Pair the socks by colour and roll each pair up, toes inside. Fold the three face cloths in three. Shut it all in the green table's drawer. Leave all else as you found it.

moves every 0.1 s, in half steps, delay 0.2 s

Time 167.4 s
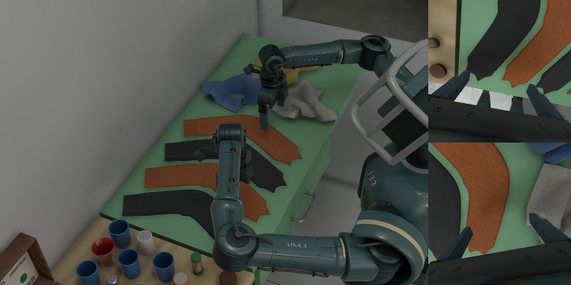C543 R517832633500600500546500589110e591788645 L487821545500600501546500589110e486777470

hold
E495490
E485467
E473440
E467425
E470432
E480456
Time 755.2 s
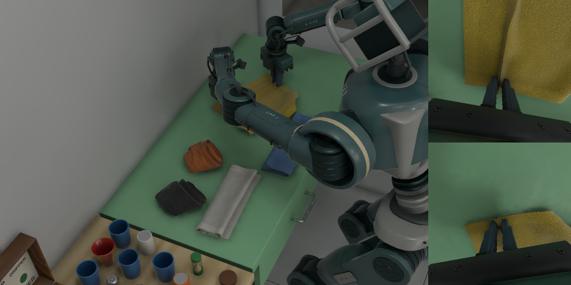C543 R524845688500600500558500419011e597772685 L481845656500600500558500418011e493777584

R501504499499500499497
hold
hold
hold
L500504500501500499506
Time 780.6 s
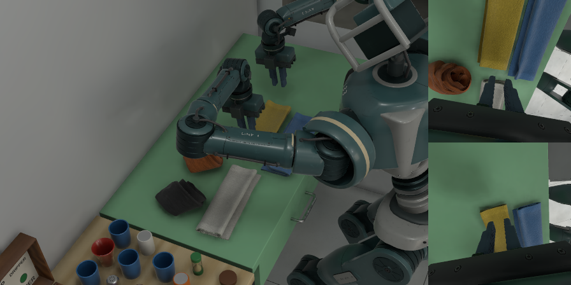C543 R525819655510599495588489453019e590754681 L498819604510599495588489454018e467758537

R516492493501500504500 L513494487501500504500
R510496496 L507496493
L503498497501500501500
R500500500500500500500
R500500500
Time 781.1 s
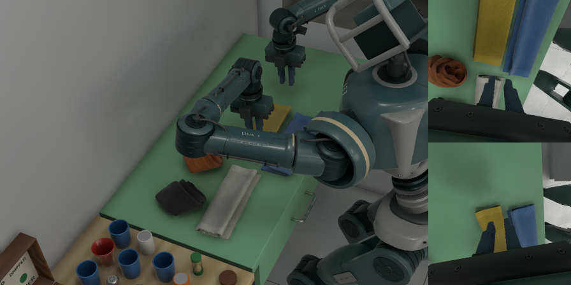C543 R530817653505600498588495453019e596752683 L502817600505600497588494454018e467755535

hold
B499501500
L501500499 B493504501
B482509501
B470515502
B459520503
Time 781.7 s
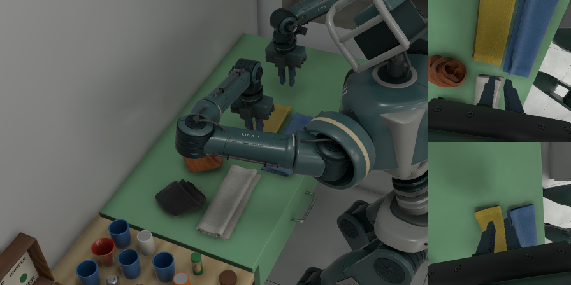C543 R530817652505600498588495453019e597752682 L502817599505600498588495454018e467755533

R500498497 B452524504
B448527504
B447528503
B448527503
B453524503
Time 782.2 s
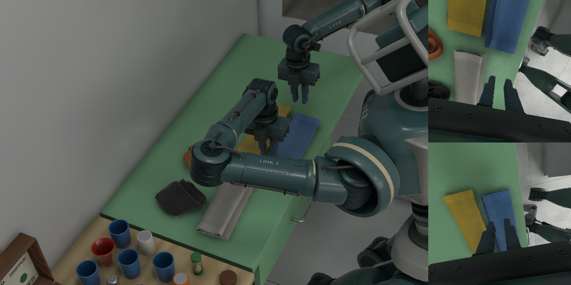C543 R539817628505600498589495454019e605752658 L511817574505600498589495455018e477755508

B461519503
B471514502
B484508501
hold
hold
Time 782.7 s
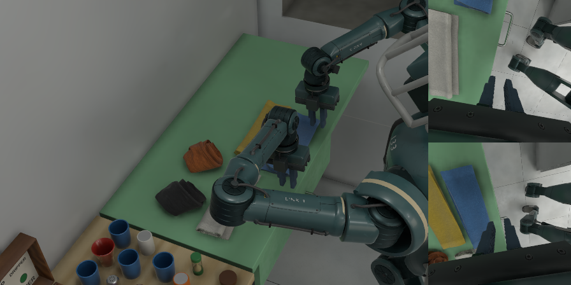C543 R548816602505600498589495455019e613752634 L521816548505600498589495456018e487755482

hold
hold
hold
hold
R502506493501500501512
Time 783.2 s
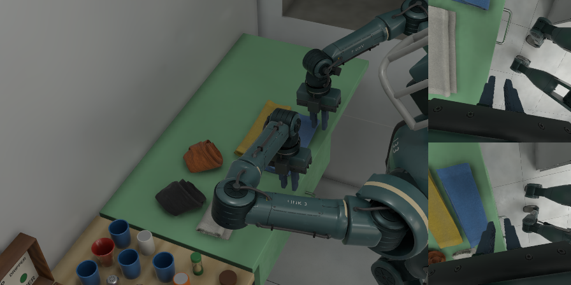C543 R548817601505600498589495455019e614752633 L521817548505600498589495456018e487755481

R503512486503500506500
R506524475504500510500
R508534465508502514500
R508544456510502519500
R507550452511500520500
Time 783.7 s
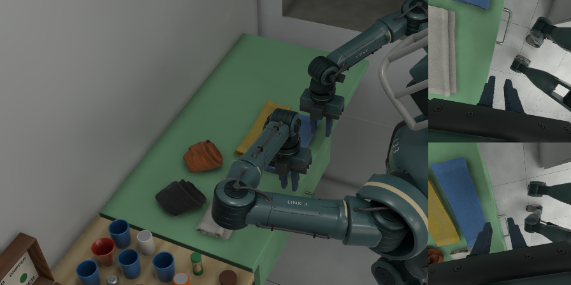C543 R549821597499600501589501455031e614752633 L521817547505600498589495456018e488755481

R504554452509500521500
R499554456509502521500
R495556460509502521500
R489556463510502521500
R486556466511500520500
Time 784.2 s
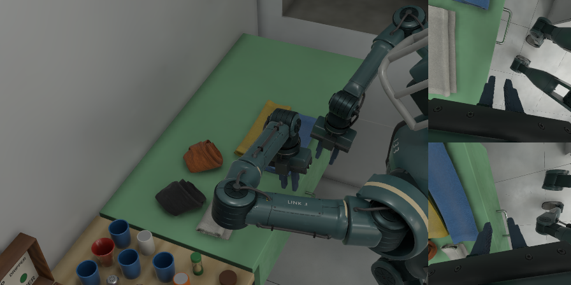C543 R550835585480597511586523455031e610757632 L521817547505600498589495456018e488755481

R484558469510500519500e454542478
R484560471508500517500
R484562474508500514500
R485558476508500514500
R486550480507500513500
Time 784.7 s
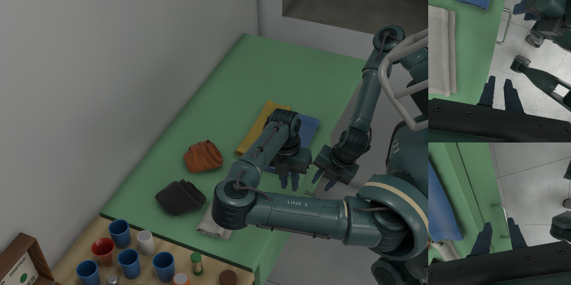C543 R546851576464591519581541457031e598769627 L521817547505600498589495456018e488755481

R492534486504500510500
R496522493503500506500
R497510497
hold
hold
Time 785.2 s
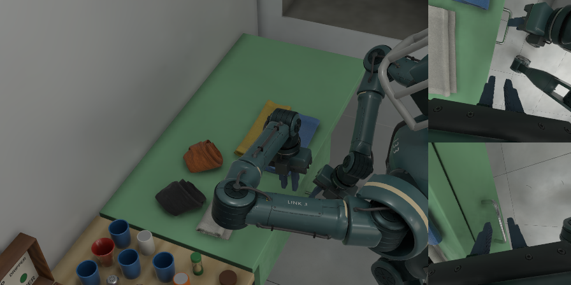C543 R543861572456587524576550459031e592781622 L521817547505600498589495456018e488755481

hold
hold
hold
R500500503
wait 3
R496506501
R493514504
R489522505
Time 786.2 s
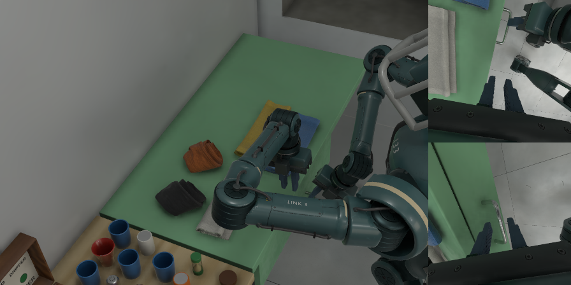C543 R543861572456587524576550459031e592781622 L521817547505600498589495456018e488755481

R487528507
R487530507
R487528507
R489524505
R491518505
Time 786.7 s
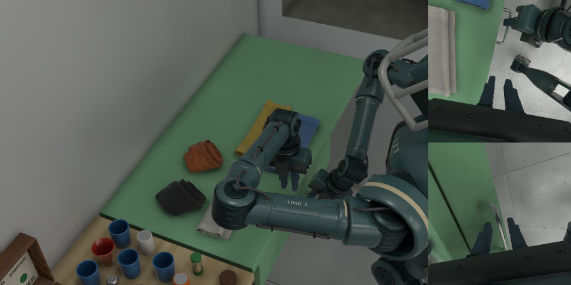C543 R540867574456587524576550459031e592784621 L521817547505600498589495456018e488755481

hold
hold
R500500500
hold
R500500500500500500470
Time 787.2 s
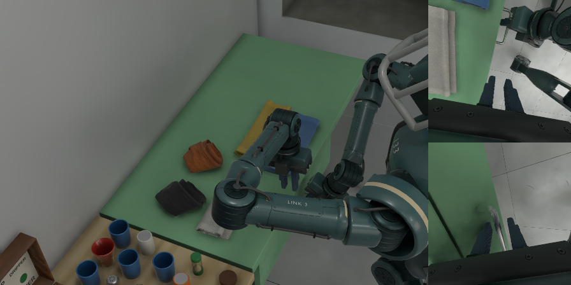C543 R538871575456587524576550459031e592787620 L521817547505600498589495456018e488755481

hold
hold
hold
hold
hold
hold
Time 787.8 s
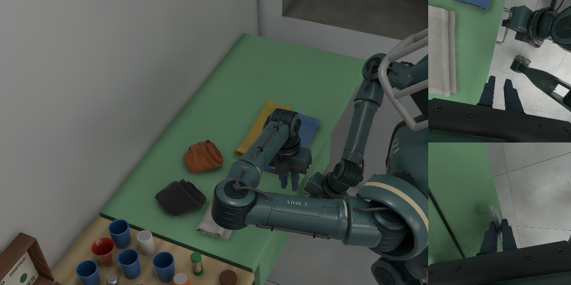C543 R537871575456586524576550460010e592786620 L521817547505600498589495456018e488755481

hold
R507502496e496494499
R511502495e497494500
R517502492497500497500e503504500
R524502488e504504501
R527502485497502494500e501506499
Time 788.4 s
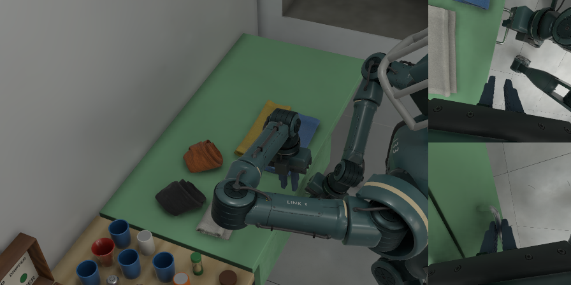C543 R538871575455586524576551460010e591785620 L521817547505600498589495456018e488755481

R527502485e503502503
R521502488496500496500
R519502490
hold
hold
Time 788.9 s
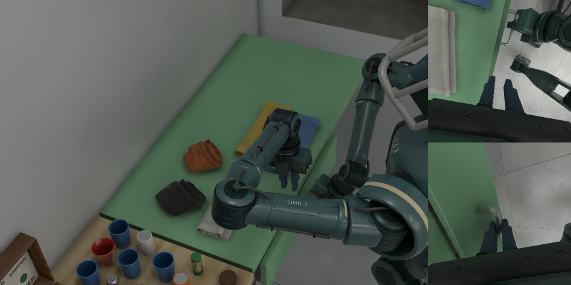C543 R542871573458588523578548460010e592786620 L521817547505600498589495456018e488755481

hold
R510502493497502497500
R514502492496502496500
R526502486494502494500
R533502482493500493500
R541502477493500490500
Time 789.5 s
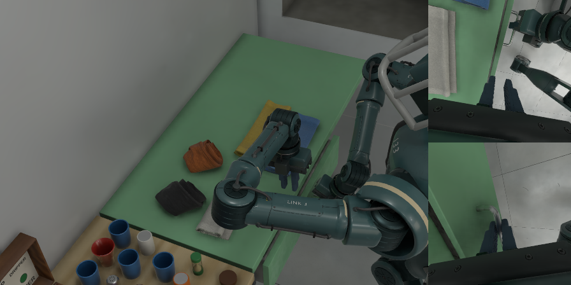C543 R544871572459589522579546459010e592786620 L521817547505600498589495456018e488755481

R547504474492502489500
R551504473492502489500
R551504473492502489500
R551504473490502487500
R550504471490502487500e501506499
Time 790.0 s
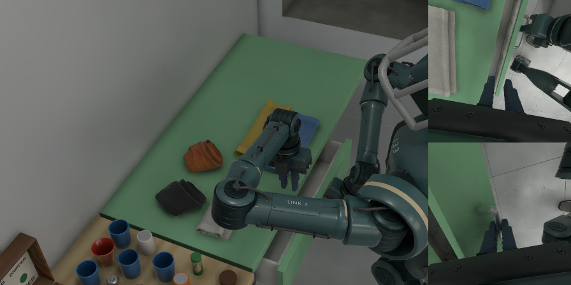C543 R554871567466592518582538457010e593787621 L521817547505600498589495456018e488755481

R549504473492502489500
R550504471492500489500
R550504471492500489500
R550504471492502489500
R551504470492502489500
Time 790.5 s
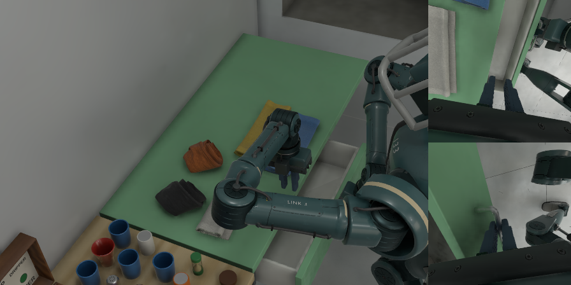C543 R566871560475596514585528456010e593789621 L521817547505600498589495456018e488755481

R550504471492502489500
R544504474493502490500
R537504478493502493500
R529504484493502493500
R519504488
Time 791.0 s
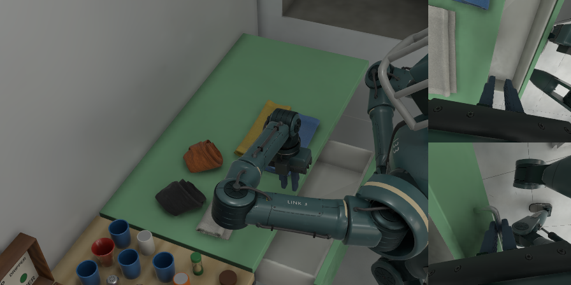C543 R577871555483598510587519455010e594792620 L521817547505600498589495456018e488755481

R511504492
hold
hold
R506504494496502499513
hold
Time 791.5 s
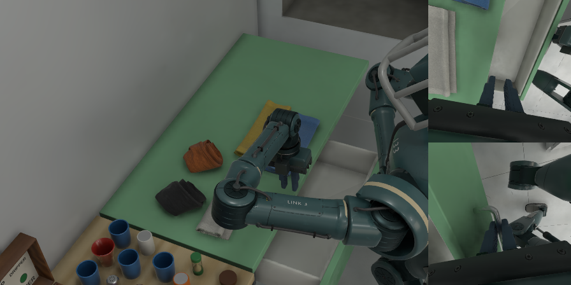C543 R579871553485599509587517455010e594793620 L521817547505600498589495456018e488755481

hold
hold
R500500500500500500500
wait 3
R501488499e494490500
R504476499500500497500e491480503
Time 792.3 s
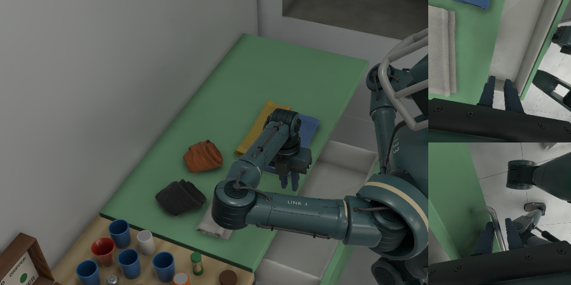C543 R580872553486599507587516454023e595794620 L521817547505600498589495456018e488755481

R504460499499500496500
R503448500497500494500
R501444501495500491500
R499446504495500489500
R494446508495500489500
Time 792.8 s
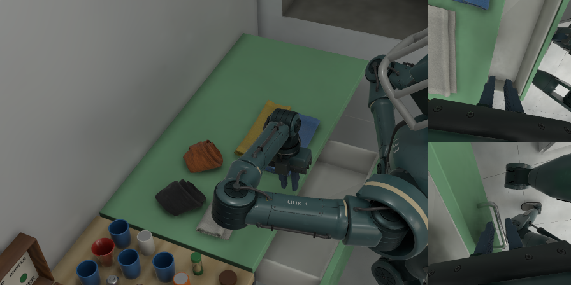C543 R581862553490599506588512454023e594788621 L521817547505600498589495456018e488755481

R491448511495500489500
R490460513495502491500
R490474510497502494500
R494486506499500496500
hold
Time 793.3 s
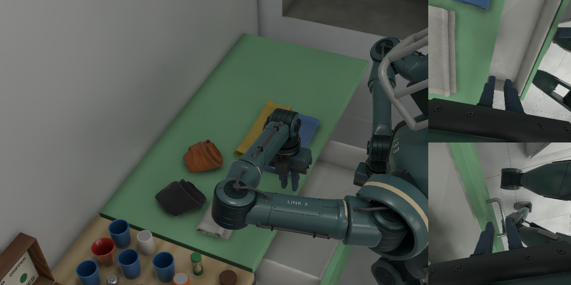C543 R579849555499600500588501453023e597777626 L521817547505600498589495456018e488755481

hold
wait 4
R501502499
hold
R500500500
hold
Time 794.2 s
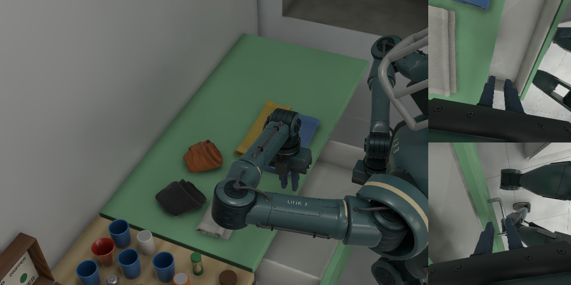C543 R579848555500600500588500453023e597776626 L521817547505600498589495456018e488755481

R499498501500500500529 L500500500500500500534
R498496507 L499502504
R497492514 L497502508
R497484528 L497506514501500501500
R492476544 L495508521500502503500
R488468559e557458531 L494510531501502504500e500502517
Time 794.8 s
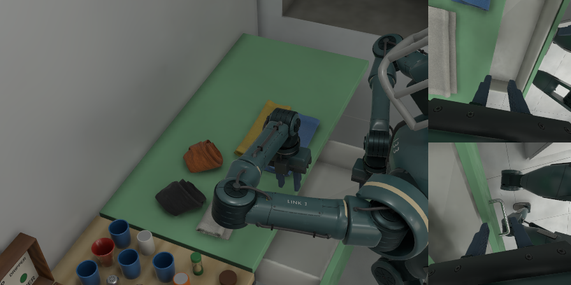C543 R578847557500600500588500453047e599775627 L521817548505600498589495455037e488755482

R482462573e570456532 L492512538
R479462579e574464528 L491514542501502504500
R477466580e569468523 L492516544501502504500
R476470582e558474514 L494516542503502503500
R473478582 L494514542
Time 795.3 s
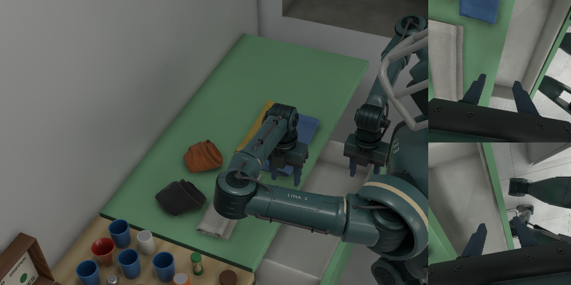C543 R575838574500600500588500453052e615765635 L519820557502600499589498454052e489756490

R469488580 L495518541
R466494580 L496516542
R463498580 L496516542
R463500577 L498514544
R460500580 L498516544
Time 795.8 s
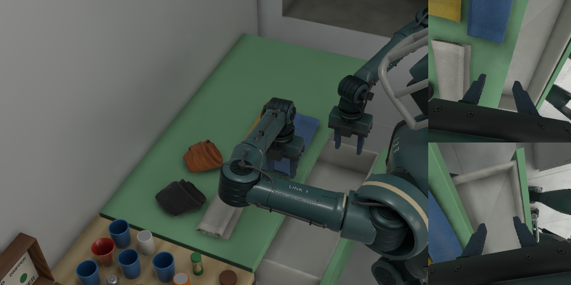C543 R567833596500600500588500453052e627762637 L518824569500600500588500453052e491758500

R459502578 L498516544
R455500577 L498516544
R452500577 L499516542
R452500574e469498494 L501516541
R453500570 L501514538
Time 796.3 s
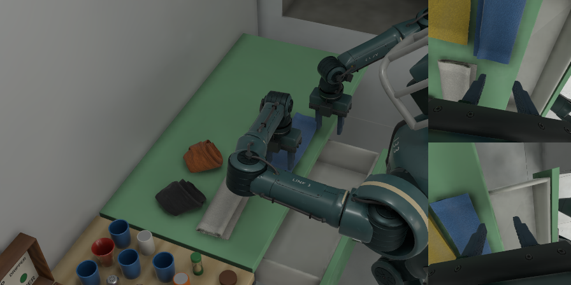C543 R556833618500600500588500453052e626763637 L517829581500600500589500453052e496762510

R458498560 L501512533
R467500546 L502510526
R477502531 L503506517
R486500517 L498504510
R493498507 L499502504
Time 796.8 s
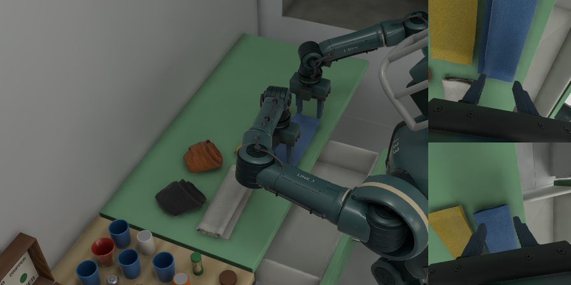C543 R544833635500600500588500453052e617764635 L518832590501600500588499453052e501766519

R497500503
hold
hold
hold
hold
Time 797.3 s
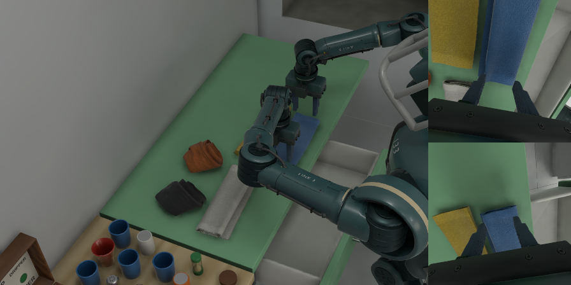C543 R542833638500600500588500453052e616764635 L518833592500600500588500453052e501766520

L499500501
L500500503
hold
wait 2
R500514500 L500514500e503500506
R499528499 L499528501
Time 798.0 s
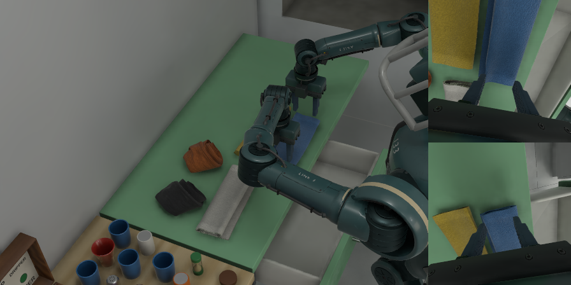C543 R542833638500600500588500453052e616764635 L518833592500600500589500453052e502766520

R497536497 L500534503
R496534499 L500532503
R499520499 L499520501
R500506500
hold
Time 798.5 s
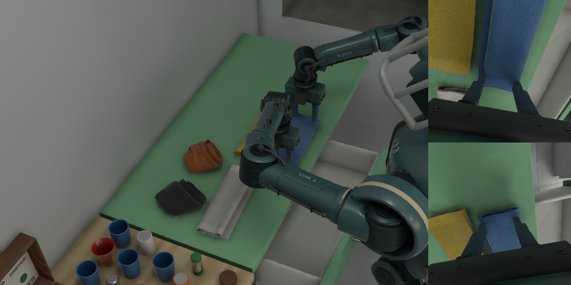C543 R541840637500600500588500453052e614767634 L518839593500600500589500453052e502769521

hold
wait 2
R500506500 L500504500
R500512500 L500510500
R500514500 L500514500
R501514499 L500514500
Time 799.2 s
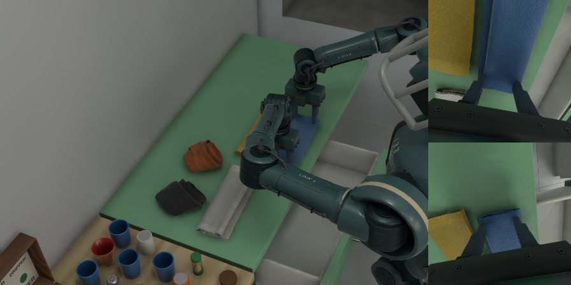C543 R541841637500600500588500453052e614768634 L517841593500600500589500453052e502770521

hold
L500504500
R500502500
hold
hold
L500504500
R500504500
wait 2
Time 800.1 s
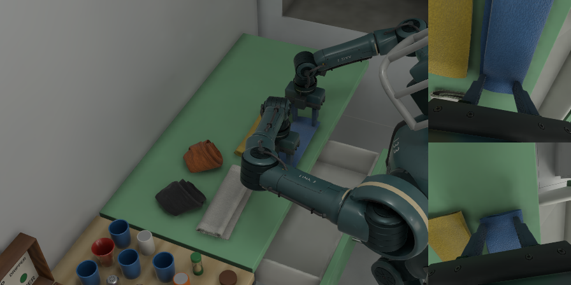C543 R541843637500600500588500453052e614769634 L517843593500600500588500453052e503771521

hold
R500502500500500500497 L500504500499500501497
L500504500499500501497
R501502501500500500497 L500504500500500500497
R501502501500500500497
L500504500500500500497
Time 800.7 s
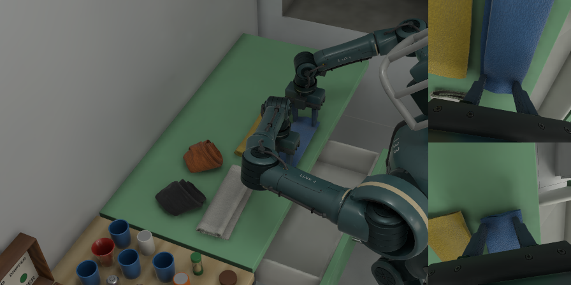C543 R541843637500600500588500453049e614769634 L517843593500600500588500453048e503771522

R499502501500500500497
L500502500500500500497
R500502500500500500497
L499504499500500500497
R500504500500500500497
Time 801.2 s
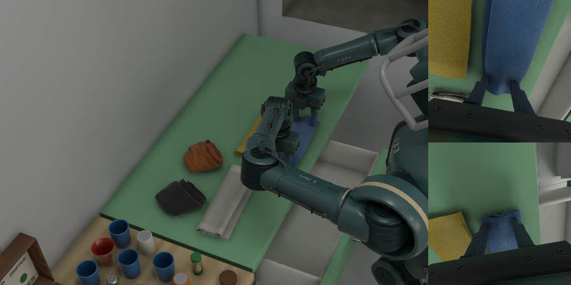C543 R541843637500600500588500453042e614769634 L518843593500600500588500453043e503771521

L499504501500500500497
R499502501500500500497
L499504499499500501497
R501504501500500500497
R501504501 L500504500500500500497
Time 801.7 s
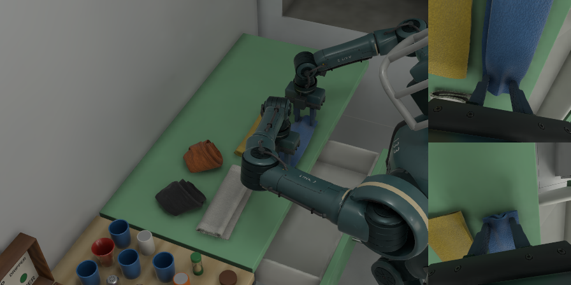C543 R541843637500600500588500453037e614769634 L517843593500600500588500453037e503772521

R500504500500500500497
L499504499500500500497
R499504501500500500497
L497504500500500500497
R501504501500500500497
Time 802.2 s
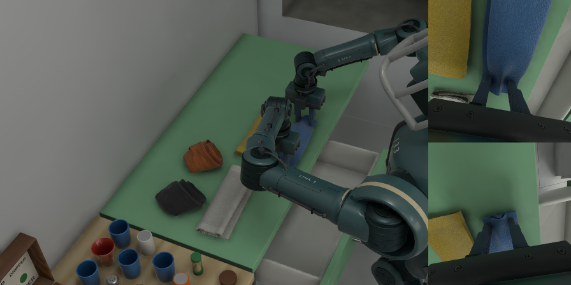C543 R541843637500600500588500453031e614769634 L518843593500600500588500453032e503771521

L500504500499500501497
R500504500500500500497
L499504499500500500497
R500504500500500500497
L497504500500500500497
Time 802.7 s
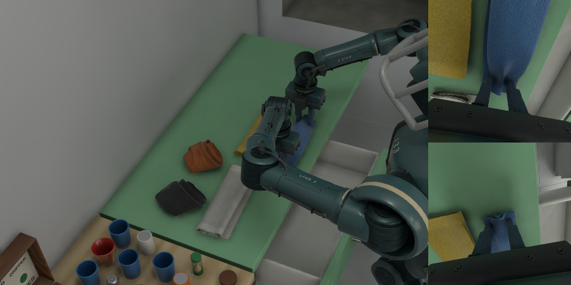C543 R541843637500600500588500453027e614769634 L518843593500600500588500453026e503771521

R500504503500500500497
L500504500499500501497
R500504500500500500497
L499504499500500500497
R500504500500500500497
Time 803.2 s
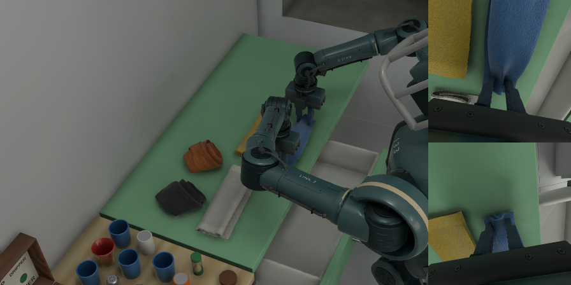C543 R541843637500600500589500453022e614769634 L518843593500600500588500453023e503771521

L499504499500500500497
R500504500500500500497
L500504500497500500497
R500504500499500499497
R500504503499500499497 L500504500500500500497
